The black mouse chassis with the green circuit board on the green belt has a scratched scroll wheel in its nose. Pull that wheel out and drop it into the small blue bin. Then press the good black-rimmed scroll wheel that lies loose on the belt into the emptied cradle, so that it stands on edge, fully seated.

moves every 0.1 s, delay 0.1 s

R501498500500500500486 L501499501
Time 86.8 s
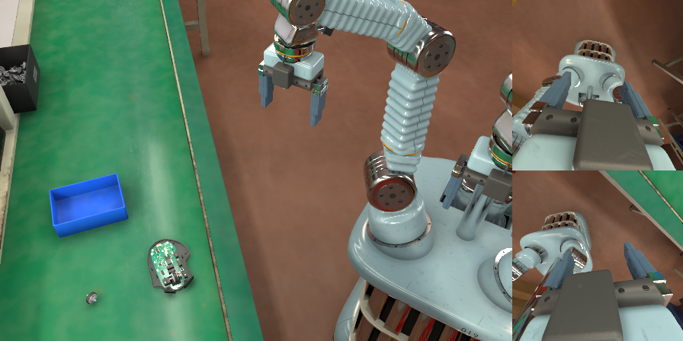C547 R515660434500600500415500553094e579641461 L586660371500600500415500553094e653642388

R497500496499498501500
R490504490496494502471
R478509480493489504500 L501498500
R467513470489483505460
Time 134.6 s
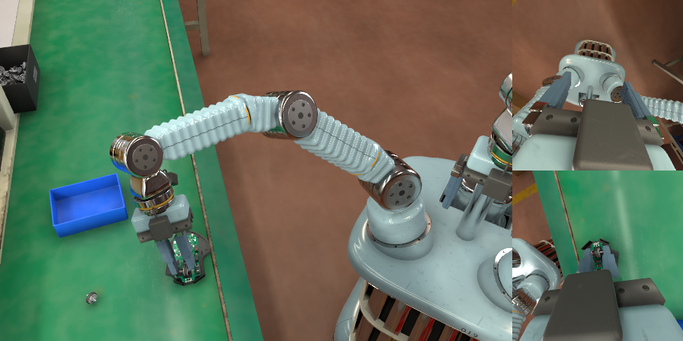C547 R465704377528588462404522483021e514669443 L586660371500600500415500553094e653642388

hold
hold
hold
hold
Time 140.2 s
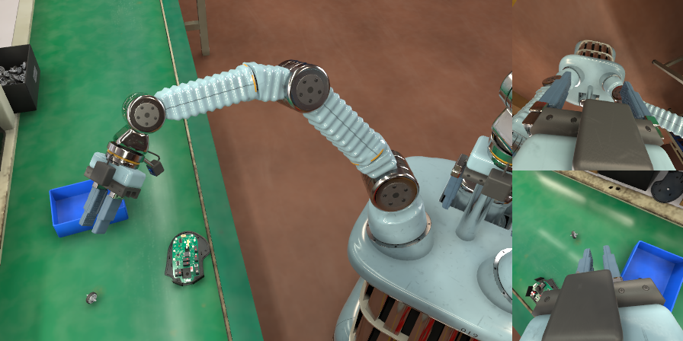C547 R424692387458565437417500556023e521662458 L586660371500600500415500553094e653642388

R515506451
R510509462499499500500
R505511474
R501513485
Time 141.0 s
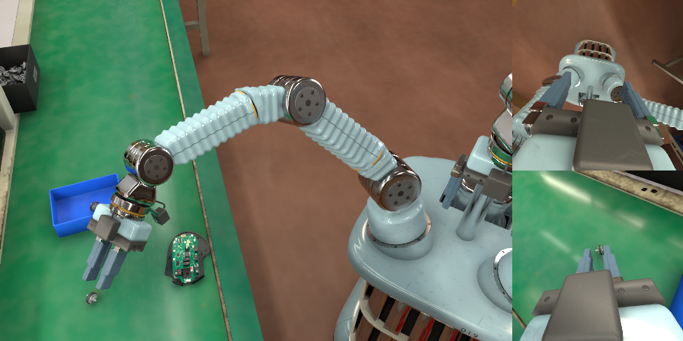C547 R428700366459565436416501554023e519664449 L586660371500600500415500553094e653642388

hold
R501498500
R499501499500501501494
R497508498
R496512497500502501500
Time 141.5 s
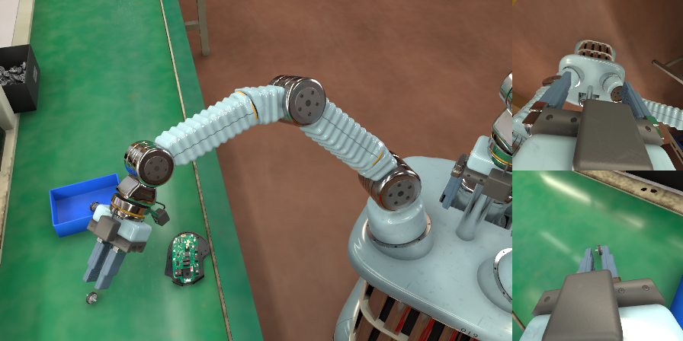C547 R428701366458564436416500555017e518664449 L586660371500600500415500553094e653642388

R497511497
R499507497
R500503498
R500501499
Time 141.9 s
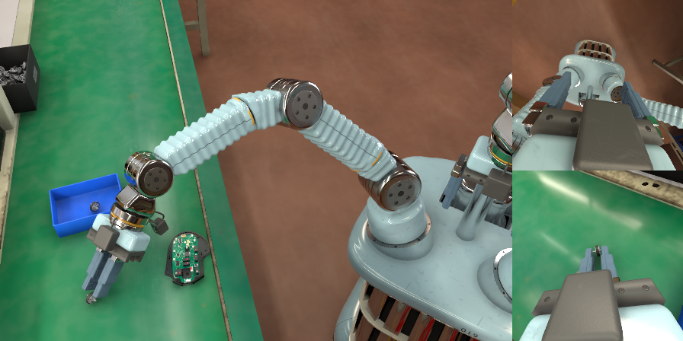C547 R426706365457564437417500556017e517665448 L586660371500600500415500553094e653642388

hold
hold
R501498500500500500484
hold
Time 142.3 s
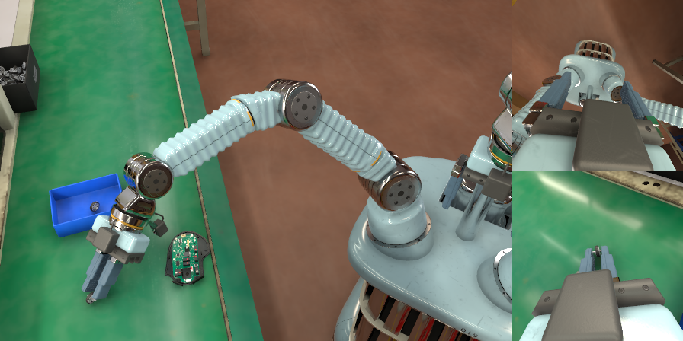C547 R426706365457564437417500556017e517666448 L586660371500600500415500553094e653642388

hold
hold
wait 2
R503492501501503499500
R504486502502507498500
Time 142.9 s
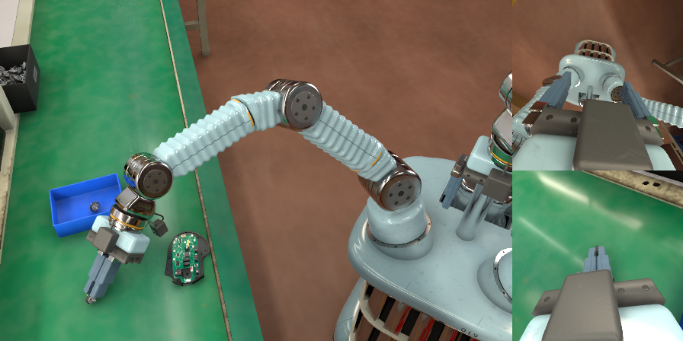C547 R426706365457564437417500556006e517666448 L586660371500600500415500553094e653642388

R504482503505516496500
R504483506508523493500
R504483507509528491500
R505484508509530490500
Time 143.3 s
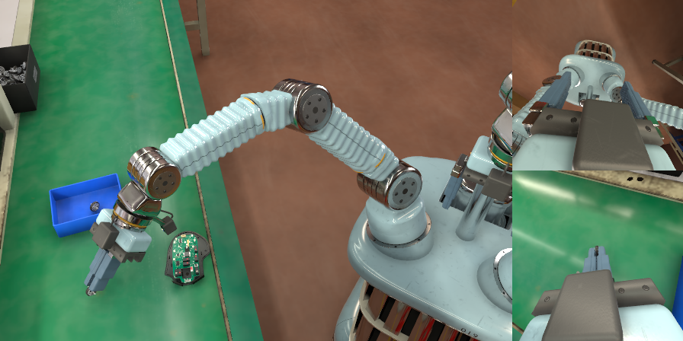C547 R427700366449572452432501573006e521663443 L586660371500600500415500553094e653642388

R509485508508530490500
R515487510507530489500
R521489513505529489500
R526492515504530488500
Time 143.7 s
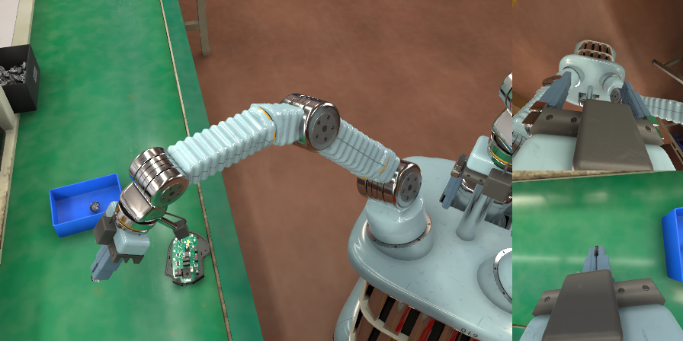C547 R431696369447582480465500594006e523663431 L586660371500600500415500553094e653642388

R530494516503530487500
R532496516502529487500
R534498517500529486500
R537499518499529486500
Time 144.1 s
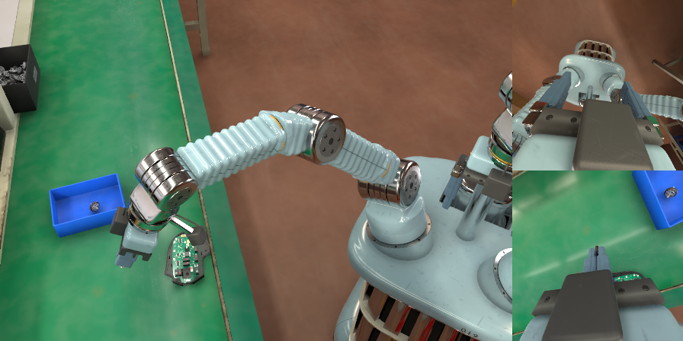C547 R442694375457590501503500600006e525664424 L586660371500600500415500553094e653642388

R536500517498530486500
R534500514497529487500
R529500510496529488500
R526499506494529488500
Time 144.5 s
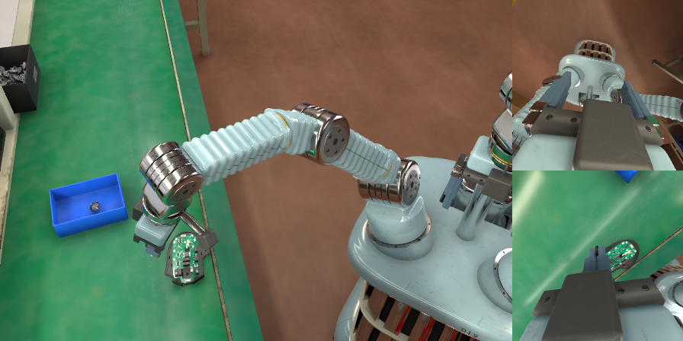C547 R455694381476596510541500591006e527663423 L586660371500600500415500553094e653642388

R523500503493529488500
R521500502492529489500
R517500499491529490500
R513499496490528492500
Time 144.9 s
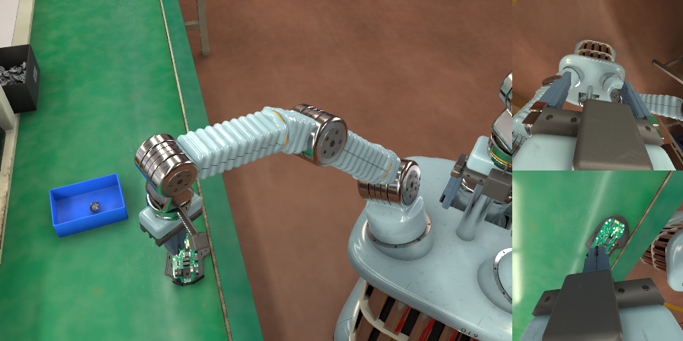C547 R463695382494600507573500569006e526664424 L586660371500600500415500553094e653642388

R507500492489528493500
R503501491488528494500
R502503491488528495500
R503504492489526496500
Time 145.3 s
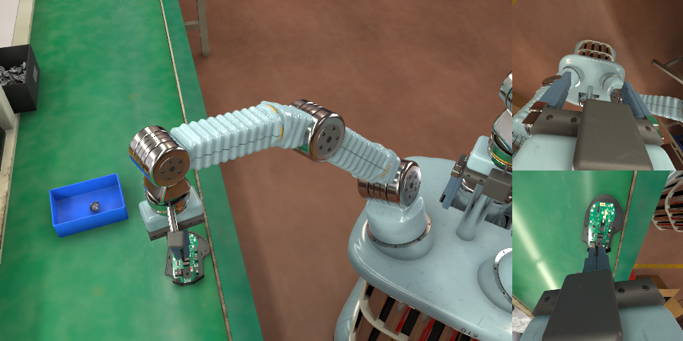C547 R465696379503600493593500537006e525663426 L586660371500600500415500553094e653642388

R504505494493517498500
R503507496
R502505498
R502501499499500501500
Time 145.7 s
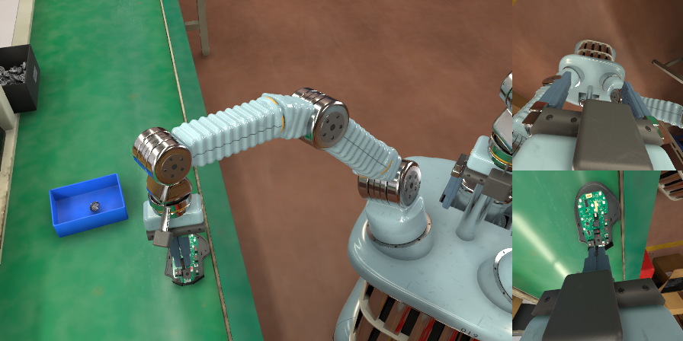C547 R466699377504599484598499518006e527660431 L586660371500600500415500553094e653642388

hold
hold
hold
R501502501e497501503
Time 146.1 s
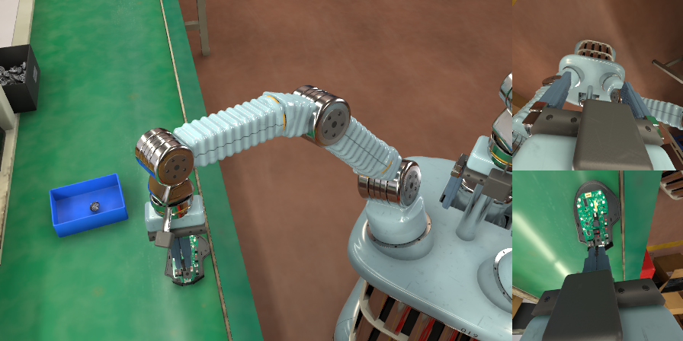C547 R466699377503599483598500517006e528659432 L586660371500600500415500553094e653642388

R501505502e497500505
R500505502500501500500
R500503501
R500502500
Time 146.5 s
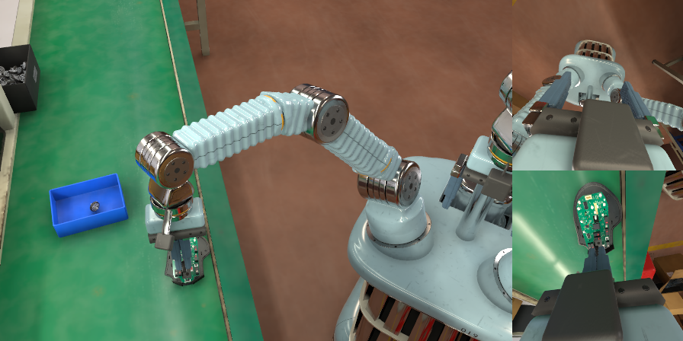C547 R466701377503599483599500517006e527659433 L586660371500600500415500553094e653642388

R500502500
R500502500
R500502501
R501502501
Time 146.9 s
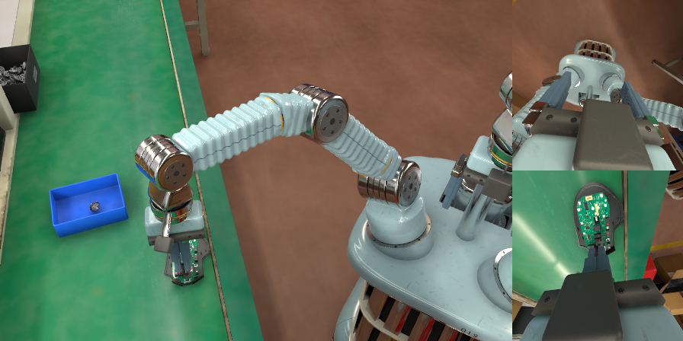C547 R465703377503599483599500517006e527659433 L586660371500600500415500553094e653642388

R501501501
R501501500
R501501500
hold
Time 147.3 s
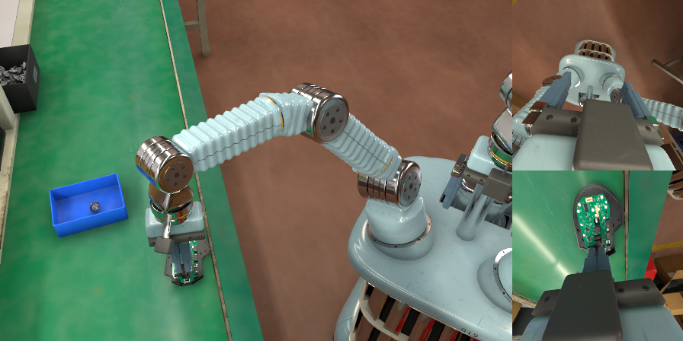C547 R465704377503599483599500517006e527659434 L586660371500600500415500553094e653642388

R501500500
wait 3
R502499500
R502498500
R503498500
hold
hold
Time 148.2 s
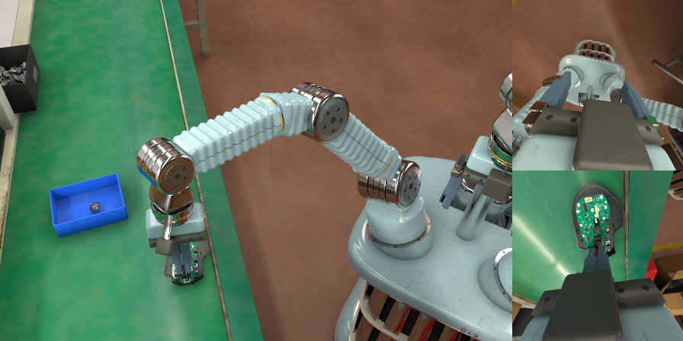C547 R466704377503599483599500517006e527659434 L586660371500600500415500553094e653642388

R502498501
hold
R502498501
hold
R502498500
R502499500
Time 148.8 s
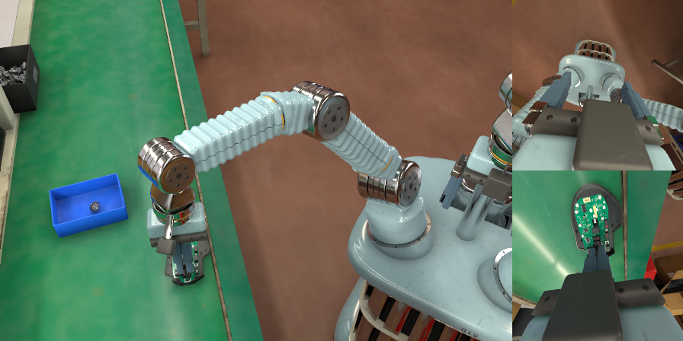C547 R466704377503599483599500517006e528659434 L586660371500600500415500553094e653642388

hold
R502498501500500500511
hold
hold
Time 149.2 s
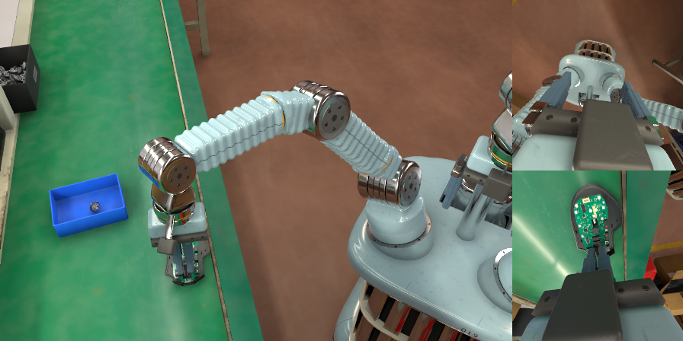C547 R466704377503599483599500517015e528658435 L586660371500600500415500553094e653642388

R501498500
hold
R501497500
R501495499500500500519
R502494496
R503494493
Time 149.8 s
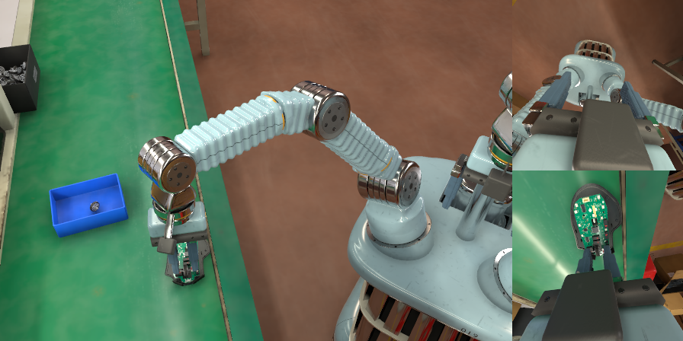C547 R466704377503599483599500517031e528659434 L586660371500600500415500553094e653642388

R503495493
R502495496
hold
R501498500
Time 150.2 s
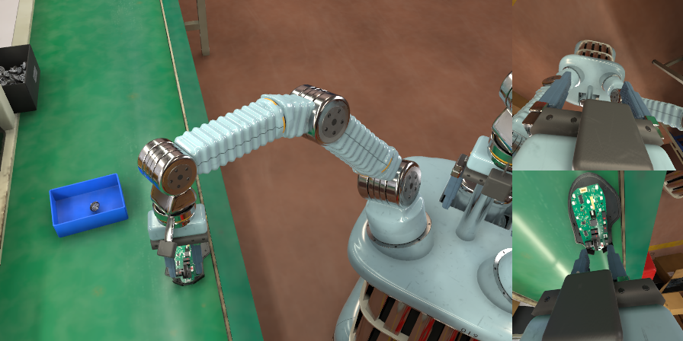C547 R467702375503599483599500517036e528659433 L586660371500600500415500553094e653642388

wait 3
R501502500500499500500
R502505500500498500500
R502506500
R501504500
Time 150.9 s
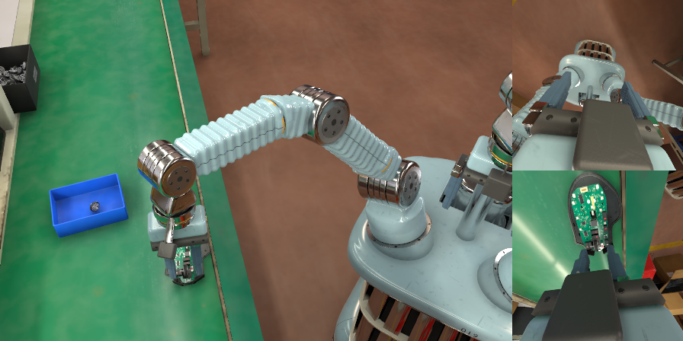C547 R467704375503599483598500518036e528659433 L586660371500600500415500553094e653642388

R500503500
R501503500
hold
hold
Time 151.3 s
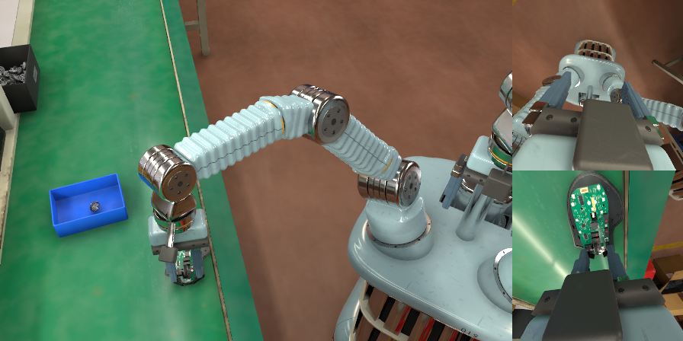C547 R467706375504599483598499518036e528659433 L586660371500600500415500553094e653642388

R501499500
hold
hold
hold
R501498500
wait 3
R501498500499500500487
hold
hold
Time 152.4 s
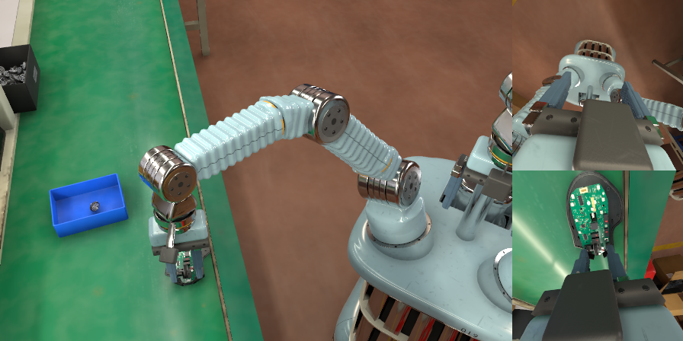C547 R467706374504598483598500518029e528659433 L586660371500600500415500553094e653642388

hold
hold
hold
R501498501500500501486
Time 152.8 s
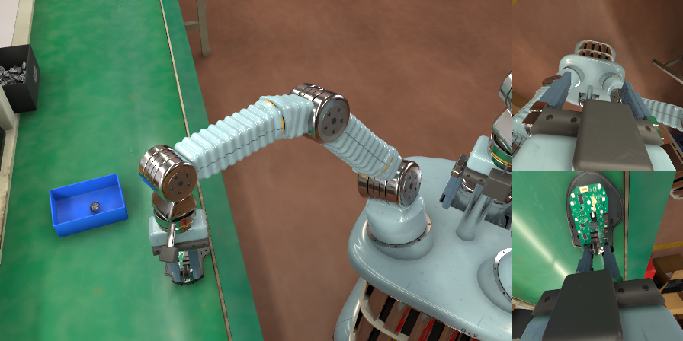C547 R467706374504598483598500518024e528659433 L586660371500600500415500553094e653642388

hold
R501499501
hold
hold
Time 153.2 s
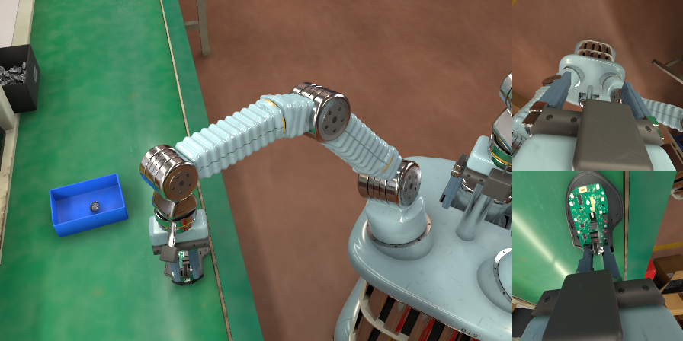C547 R467706375503598483598500518022e528659434 L586660371500600500415500553094e653642388

hold
R501499500
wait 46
R501499500500499500500
R500499499500496500500
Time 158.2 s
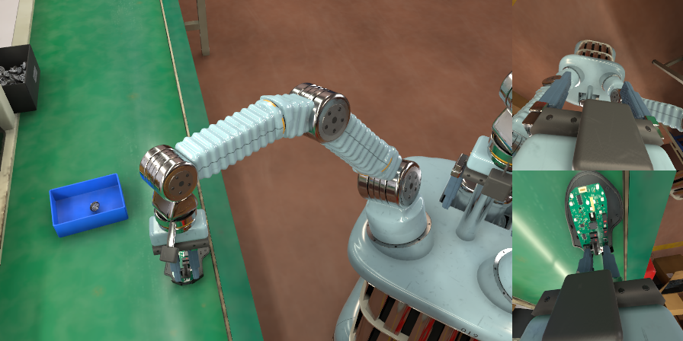C547 R467706375503598483598500518022e528659433 L586660371500600500415500553094e653642388

R498499497500493500500
R496499495500490500500
R496499494500488500500
R496499494500487501500
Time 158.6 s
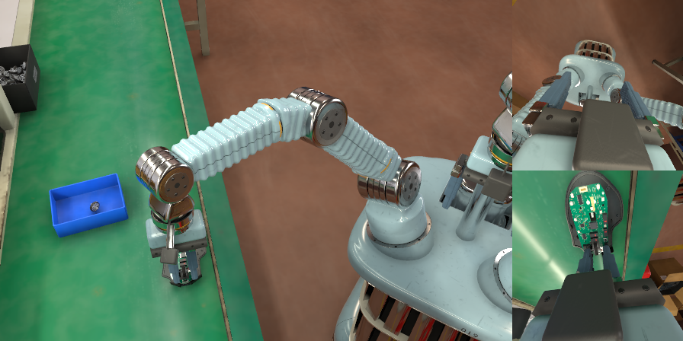C547 R466706374505598483596500526022e526661431 L586660371500600500415500553094e653642388

R496499495500486501500
R496499495500488500500
R497499496499490500500
R499499497499494500500
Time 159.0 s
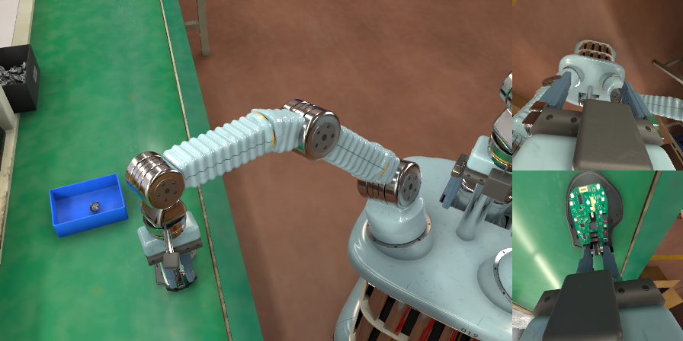C547 R464706372507599485591500542022e523665427 L586660371500600500415500553094e653642388

R500499499
hold
hold
hold
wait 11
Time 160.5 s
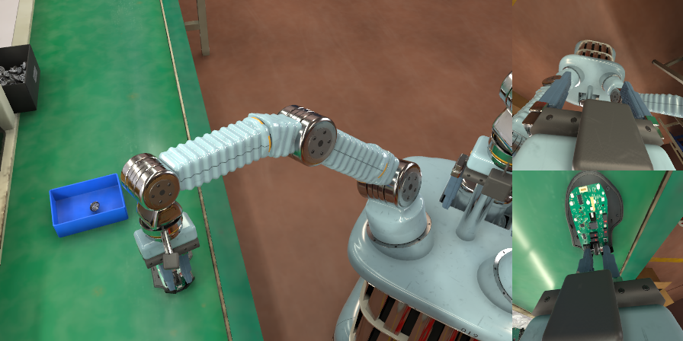C547 R464706371509598484588500547022e522666426 L586660371500600500415500553094e653642388

hold
hold
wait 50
R501499500500500501510
R501498500500500501505
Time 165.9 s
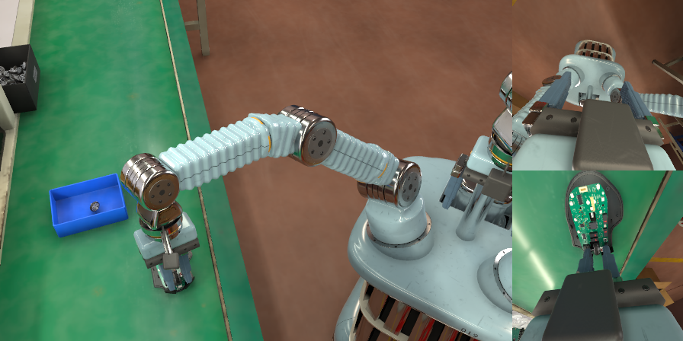C547 R464706371509598484588500547023e522667426 L586660371500600500415500553094e653642388

R501498500500500500505
R500496500500500500500
R501494500
R502488501
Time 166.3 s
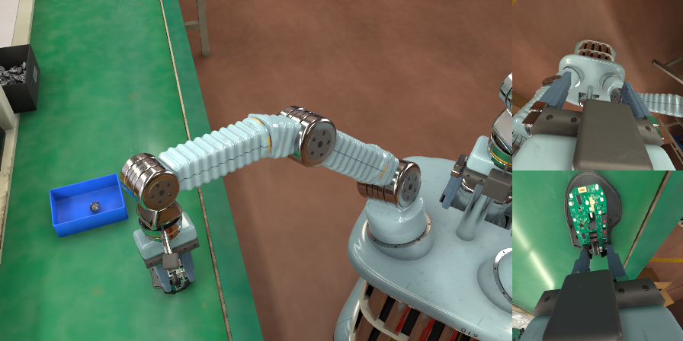C547 R463706371509598485588500547035e521667426 L586660371500600500415500553094e653642388

R505482504
R511476511
R518472519
R523472524
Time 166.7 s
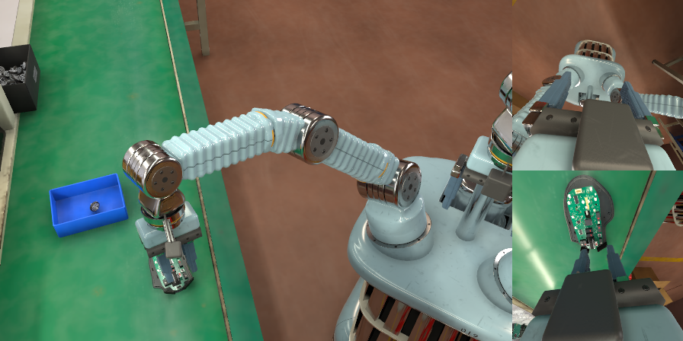C547 R466699373508598485588500547035e522666426 L586660371500600500415500553094e653642388

R524475525
R521481521
R516486516
R510491509
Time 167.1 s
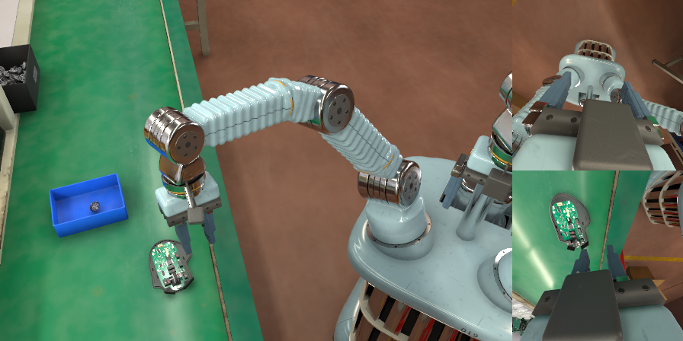C547 R474691382508598484588500547035e530657437 L586660372500600500415500553094e653642388

hold
hold
hold
hold
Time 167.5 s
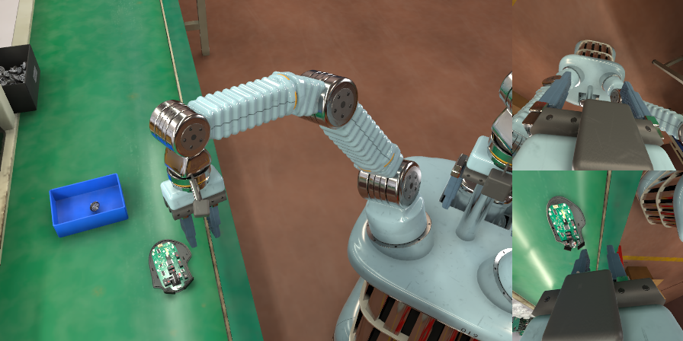C547 R475690384508598485588500547035e532655439 L586660371500600500415500553094e653642388

hold
hold
hold
hold
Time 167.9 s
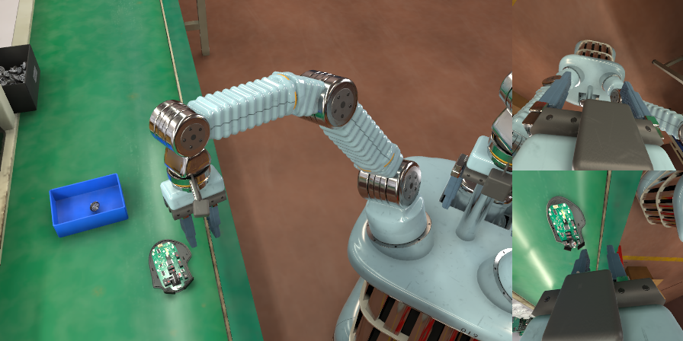C547 R475690384508598485588500547035e532655439 L586660371500600500415500553094e653642388

hold
hold
hold
hold
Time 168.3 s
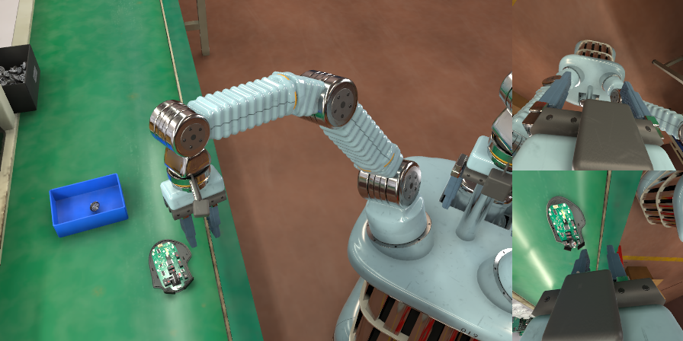C547 R475690384508598485588500547035e532655439 L586660371500600500415500553094e653642388

done
